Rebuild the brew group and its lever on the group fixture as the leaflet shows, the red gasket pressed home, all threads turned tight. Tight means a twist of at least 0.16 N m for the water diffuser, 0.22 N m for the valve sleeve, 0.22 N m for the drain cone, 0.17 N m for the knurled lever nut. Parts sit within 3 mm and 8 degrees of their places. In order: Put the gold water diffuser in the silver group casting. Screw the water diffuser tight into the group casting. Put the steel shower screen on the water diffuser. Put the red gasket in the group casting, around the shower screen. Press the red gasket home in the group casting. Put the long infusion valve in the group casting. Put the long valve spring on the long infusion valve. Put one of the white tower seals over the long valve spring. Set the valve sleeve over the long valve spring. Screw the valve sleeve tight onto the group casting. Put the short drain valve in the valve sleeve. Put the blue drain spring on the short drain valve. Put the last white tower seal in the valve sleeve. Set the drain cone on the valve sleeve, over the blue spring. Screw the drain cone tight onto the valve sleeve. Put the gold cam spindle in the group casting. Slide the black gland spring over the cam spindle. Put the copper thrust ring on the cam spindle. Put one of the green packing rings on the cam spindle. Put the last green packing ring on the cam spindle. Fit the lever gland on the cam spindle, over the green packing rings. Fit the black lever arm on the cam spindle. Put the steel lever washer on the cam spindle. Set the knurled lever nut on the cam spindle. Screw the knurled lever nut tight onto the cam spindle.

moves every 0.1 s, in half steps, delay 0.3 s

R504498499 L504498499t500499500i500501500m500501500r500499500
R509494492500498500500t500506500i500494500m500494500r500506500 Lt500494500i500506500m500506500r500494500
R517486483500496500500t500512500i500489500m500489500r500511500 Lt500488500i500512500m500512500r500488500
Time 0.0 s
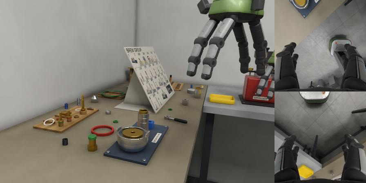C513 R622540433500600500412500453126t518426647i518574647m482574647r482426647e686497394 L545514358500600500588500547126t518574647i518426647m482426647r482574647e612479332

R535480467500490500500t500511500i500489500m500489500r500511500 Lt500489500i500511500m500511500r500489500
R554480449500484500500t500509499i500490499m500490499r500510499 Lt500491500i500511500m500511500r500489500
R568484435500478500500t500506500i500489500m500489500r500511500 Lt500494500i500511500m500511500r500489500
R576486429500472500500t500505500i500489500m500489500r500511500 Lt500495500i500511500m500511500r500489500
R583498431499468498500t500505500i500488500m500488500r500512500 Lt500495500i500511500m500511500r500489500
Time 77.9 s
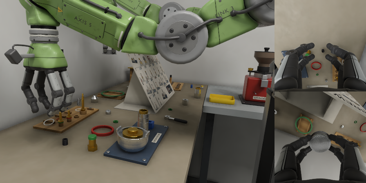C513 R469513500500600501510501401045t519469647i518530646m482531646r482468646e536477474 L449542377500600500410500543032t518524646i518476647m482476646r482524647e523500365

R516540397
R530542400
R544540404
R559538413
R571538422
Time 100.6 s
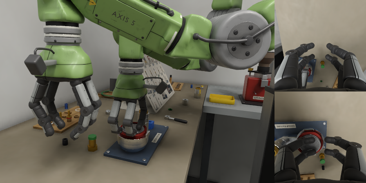C513 R498558381500600496466496406022t519480630i518519630m482519630r482481631e554512434 L470542349500600500402500520032t518524646i518476647m482476646r482524647e544500355

hold
R503498505t500495500i500506500m500506500r500495500
R505496510t500489501i500511500m500511500r500489500
R507494513502500501500t500487503i500513503m500513503r500487503
R506494514
R506496514502500501500r500495502
R505498516502500501500
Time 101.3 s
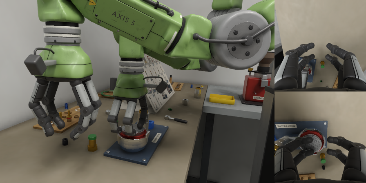C513 R498558382500600496466496406038t519472631i518527630m482527631r482473631e554512434 L470542349500600500402500520032t518524646i518476647m482476646r482524647e544500355

R507500517504500499500
R507500517
R508498515
R507498513502500501500
R506506508
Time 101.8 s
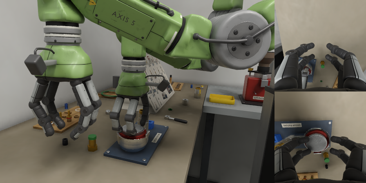C513 R499557386500600499466499406051t519466633i518533633m482533633r482466633e556512436 L470542349500600500402500520032t518524646i518476647m482476646r482524647e544500355

R503512505
R501512503
R502512501
R502514501
R502516501
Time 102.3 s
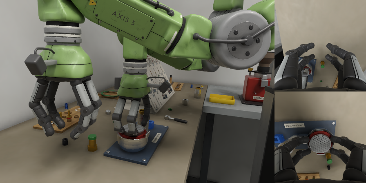C513 R500559388500600500466500406051t519466633i518533633m482533633r482466633e557513437 L470542349500600500402500520032t518524646i518476647m482476646r482524647e544500355

R503522503
R503528503i500502501m500502501
R503534503t500501501
R503538503
Rt499501503i500503503m500503502r500502503
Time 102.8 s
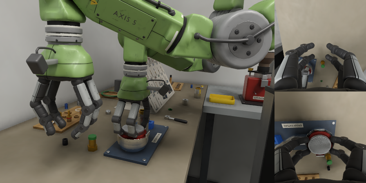C513 R500560387499600500466499406051t519465632i518533632m482533632r482465632e557513437 L470542349500600500402500520032t518524646i518476647m482476646r482524647e544500355

hold
hold
R503526503t500501504i500504504m500504503r500502504
R503510503r500503504
R503482503t500501503m500504503
R501454503i500504503r500502503
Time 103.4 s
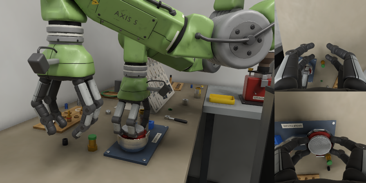C513 R500561387499600500466499406051t518466631i518533631m482533632r482465631e557513437 L470541349500600500402500520032t518524646i518476647m482476646r482524647e543501355

R502428501t500500499i500501500m500501500r500500501
R506422502t500499499i500499499m500498499r500499499
R506436502t500499499i500498498r500499498
R504458501m500498499r500499498
R502480501i500499499
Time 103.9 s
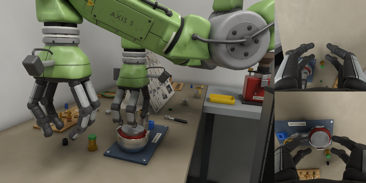C513 R499550387500600500466500406053t518467634i518536635m482536635r482467636e556510436 L469542348500600500402500520032t518524646i518476647m482476646r482524647e543501355

hold
R499498502
hold
hold
Rt500495504i500505504m500505504r500495504
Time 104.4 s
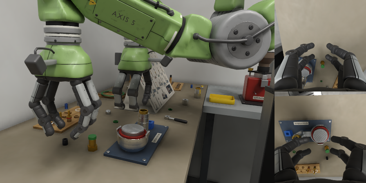C513 R500543387500600500466500406052t518466634i518534633m482534634r482466633e555505435 L470542349500600500402500520032t518524646i518476647m482476646r482524647e543500355

Rt500483511i500517511m500517511r500482511
Rt500472513i500526513m500526513r500474513
Rt500469508i500529509m500529509r500471509
Rt500478501i500523502m500523502r500477502
Rt500489499
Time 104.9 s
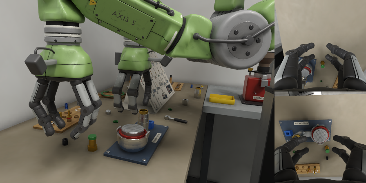C513 R500543388500600500466500406076t518454642i518546642m482546642r482454642e555505435 L470542349500600500402500520032t518524646i518476647m482476646r482524647e544500355

hold
Rr500499500
hold
Rt500506500i500496500m500497500r500504500
R495496503t500512500i500491500m500491500r500509500
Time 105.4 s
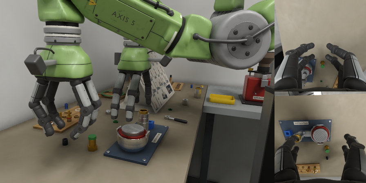C513 R500543388500600500466500406126t518426646i518574646m482574646r482426646e555505435 L470542349500600500402500520032t518524646i518476647m482476646r482524647e544500355

R490492505500498500500t500512500i500488500m500488500r500512500
R487490508500496500500t500509500i500488500m500488500r500512500
R484490510500494500500t500506500i500488500m500489500r500511500
R477488512500492500500t500504500i500488500m500488500r500512500
R469488513500490500500t500504500i500488500m500488500r500512500
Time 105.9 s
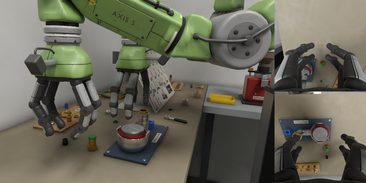C513 R499542388500600500467500406111t518437647i518565647m482565647r482435647e554505435 L470542349500600500402500520032t518524646i518476647m482476646r482524647e544500355

R464488516499488502500t500506500i500488500m500488500r500512500
R461490517499488502500t500508500i500488500m500488500r500512500
R461490517500486500500t500509500i500488500m500488500r500512500
R459490518500484500500t500509500i500488500m500488500r500512500
R459490518499482502500t500509500i500488500m500488500r500512500
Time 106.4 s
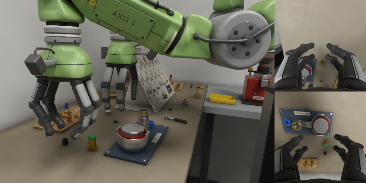C513 R490539391500600500475500403081t518447647i518544647m482545647r482455647e550502434 L470542349500600500402500520032t518524646i518476647m482476646r482524647e544500355

R459490518499482502500t500509500i500488500m500488500r500512500
R459490517500482500500t500511500i500488500m500488500r500512500
R461492517500482500500t500512500i500490500m500489500r500511500
R463494518499482502500t500512500i500495500m500495500r500506500
R464496516499484502500t500513500i500496500m500496500r500504500
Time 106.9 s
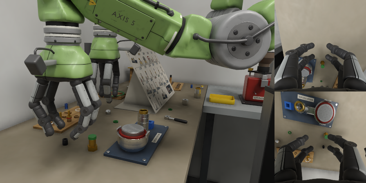C513 R479537395500600500490500401048t518462647i518526647m482527647r482473647e543498434 L470542349500600500402500520032t518524646i518476647m482476646r482524647e544500355

R464496516499484502500t500506498i500491497m500491497r500509497
R465498518500482500500t500519492i500471486m500470486r500529486
R467500519500482500500t500502500i500499500m500499500r500501500
R467504519499482502500t500511497i500490496m500490496r500510496
R466506521499482502500t500495503i500516506m500512504r500488504
